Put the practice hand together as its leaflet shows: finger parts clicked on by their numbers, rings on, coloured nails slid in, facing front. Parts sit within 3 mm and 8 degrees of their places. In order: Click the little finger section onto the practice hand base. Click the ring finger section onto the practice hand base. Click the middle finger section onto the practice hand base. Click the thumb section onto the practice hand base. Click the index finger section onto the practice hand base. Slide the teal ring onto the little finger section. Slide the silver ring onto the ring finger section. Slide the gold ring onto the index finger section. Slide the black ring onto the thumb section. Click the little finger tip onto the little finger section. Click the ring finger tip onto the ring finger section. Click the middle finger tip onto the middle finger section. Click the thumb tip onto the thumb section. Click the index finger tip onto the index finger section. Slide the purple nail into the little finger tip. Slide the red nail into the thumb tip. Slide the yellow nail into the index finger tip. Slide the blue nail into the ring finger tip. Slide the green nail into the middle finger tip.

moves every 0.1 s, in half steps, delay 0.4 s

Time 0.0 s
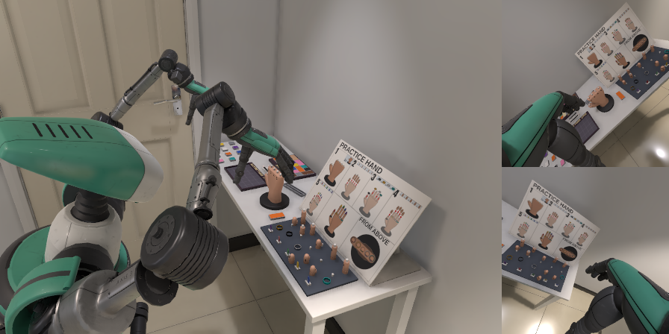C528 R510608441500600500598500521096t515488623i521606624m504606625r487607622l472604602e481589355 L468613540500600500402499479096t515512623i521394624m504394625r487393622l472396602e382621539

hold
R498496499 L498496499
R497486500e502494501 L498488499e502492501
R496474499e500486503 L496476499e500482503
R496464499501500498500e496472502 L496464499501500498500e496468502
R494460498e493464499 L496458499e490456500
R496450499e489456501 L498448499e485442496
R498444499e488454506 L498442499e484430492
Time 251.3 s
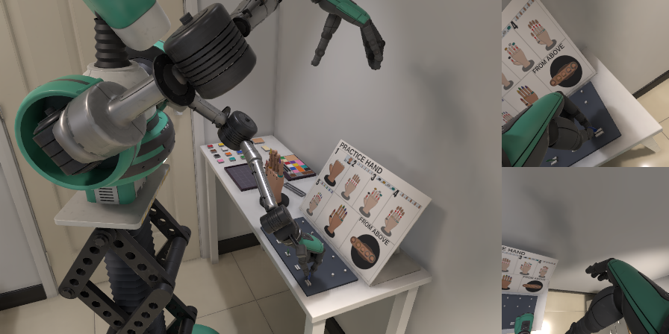C528 R552543448500600500600500495096t515488623i521606624m504606625r487607622l472604602e490527379 L545687447500600501407500464000t515458624i516446625m507457566r490459558l479460553e494610514

L482426593502494497500e482460593
L480434597502494497500m500499499r499498499e472460594
L480440601503494495500e463460593
L480444604503494495500e455458592
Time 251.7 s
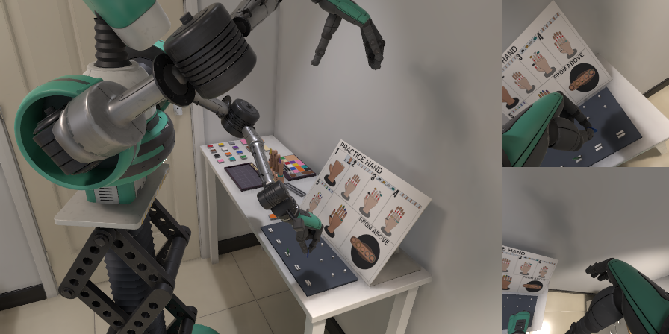C528 R552543448500600500600500495096t515488623i521606624m504606625r487607622l472604602e490527379 L544672456502600501407503463000t515458624i516446625m507456564r490459557l478459551e496603526

L479448606503494495500e447456589
L478450607502494497500e437452586
L477454609502494497500
L479456610503494495500
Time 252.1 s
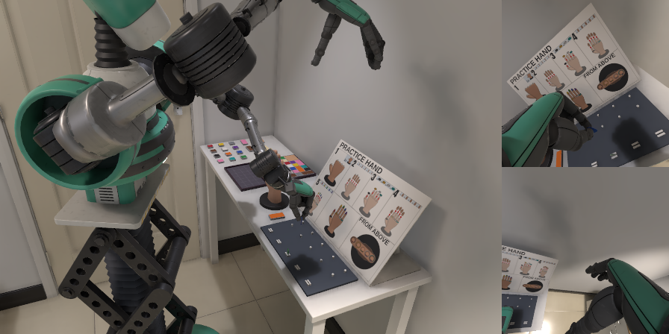C528 R552543448500600500600500495096t515488623i521606624m504606625r487607622l472604602e490527379 L540659475506600502409506459000t515458624i516446625m507455563r490457556l478458551e491595545

L479460610503494495500
L479462610503494495500
L478466612503494495500
L478468612503492495500
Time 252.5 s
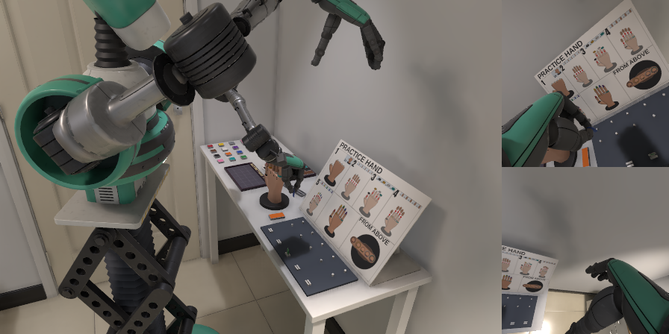C528 R552543448500600500600500495096t515488623i521606624m504606625r487607622l472604602e490527379 L536649496509600504411510455000t515458624i516446625m507455563r490457555l478458551e478586562

L476472613503492495500
L478476612503494495500t502492498
L478484607503494495500
L481496595502494497500e424464503
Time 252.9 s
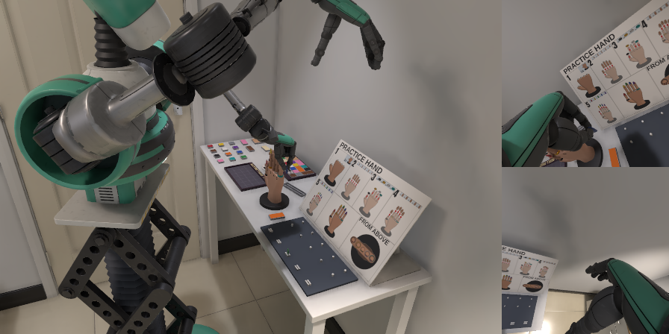C528 R552543448500600500600500495096t515488623i521606624m504606625r487607622l472604602e490527379 L532641519512599506413514452000t515458624i516446625m507455563r490457555l478458551e459576575

L487516563e454486501
L494530532501498498500e488498500
L499526509e504504500
hold
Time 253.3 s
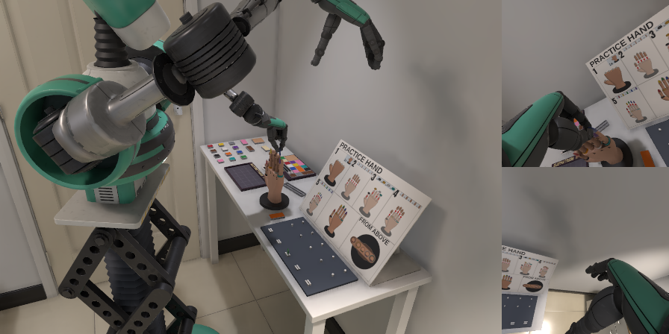C528 R552543448500600500600500495096t515488623i521606624m504606625r487607622l472604602e490527379 L528636541515598509416518448000t515458624i516446625m507455563r490457555l478458551e439565579

hold
hold
hold
L500506500
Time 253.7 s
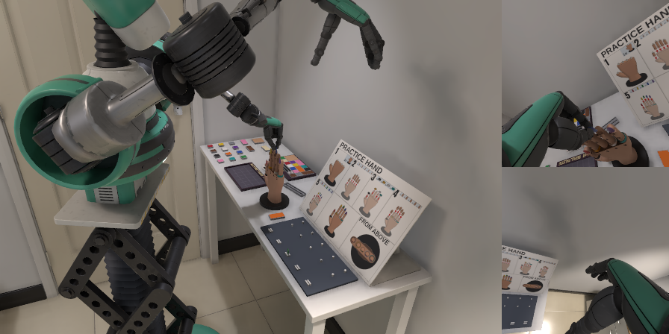C528 R552543448500600500600500495096t515488623i521606624m504606625r487607622l472604602e490527379 L526641550516598510417519447000t515458624i516446625m507455563r490457555l478458551e434563579

L499512502
L502514501
L503512502
L503508502
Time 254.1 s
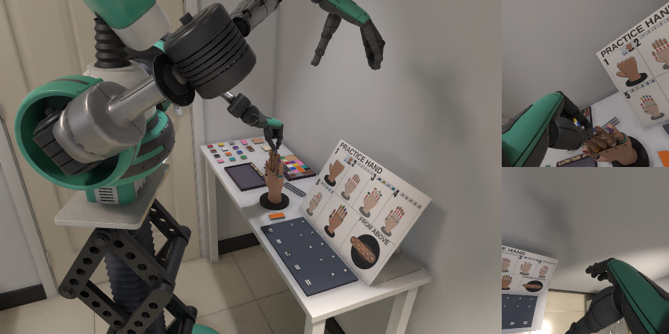C528 R552543448500600500600500495096t515488623i521606624m504606625r487607622l472604602e490527379 L526641550516598510417519447000t515458624i516446625m507455563r490457555l478458551e434563579

L502508501
L502506501
L502508501
L502506501
